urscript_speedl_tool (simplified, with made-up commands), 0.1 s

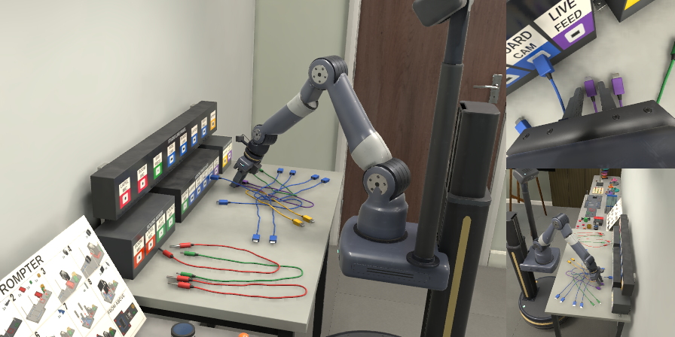R -35 739 1896, -41 88 22, 47 0 88, 30. Base. Camera 758, 1 34 94, 100 -3 0

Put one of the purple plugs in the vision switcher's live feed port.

speedl(in_tool([0.000, -0.007, 0.009, 0.00, 0.00, 0.00]), a=5)
rq_move(185)
set_base([0.000, 0.000, 0.00])
